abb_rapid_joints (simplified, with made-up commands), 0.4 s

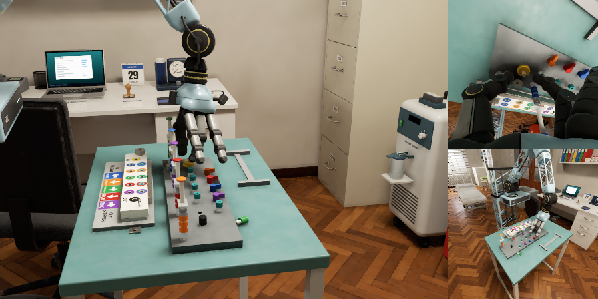R joints -5 35 -19 114 6 41 59, 604 -136 65, -16 -9 -98, 25 -97 5, 38, tips 0 -32 176, 30 125 157, 0 29 178, -30 124 158. Torso joints 521. Camera 395 -1228 466, 25 91 -34, 96 -27 -1
MoveAbsJ [-4.7,35.2,-19.1,113.7,5.8,40.6,59.4], v10, fine, tool0;
g_MoveTo 37.8;
Set_thumb [0.0,-32.0,175.7];
Set_index [30.3,125.0,156.8];
Set_middle [0.0,29.1,177.8];
Set_ring [-30.3,123.7,158.0];
Set_torso [520.8];

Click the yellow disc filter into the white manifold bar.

MoveAbsJ [-4.5,35.6,-19.0,113.6,5.9,40.2,59.2], v10, fine, tool0;
Set_thumb [0.0,-32.3,175.5];
Set_index [30.3,124.9,156.9];
Set_middle [0.0,29.1,177.7];
Set_ring [-30.3,125.4,157.1];
